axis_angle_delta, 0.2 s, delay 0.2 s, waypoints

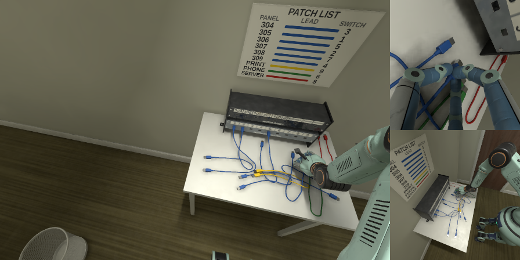R 538 -197 39, 71 -8 -70, 25 -90 36, 5, tips 0 -12 145, 4 2 142, -12 9 146. Base. Camera 47 226 758, 61 13 -78, 21 -98 0

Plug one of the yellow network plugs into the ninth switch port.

position: -3.8 -2.4 1.3; rotation: 0.00 0.01 -1.00 28.7; gripper: 0.0; thumb: 0.0 1.5 -0.8; index: -0.9 -0.5 -0.6; middle: 1.7 -1.6 -1.3
base: 0.0 0.0 0.0
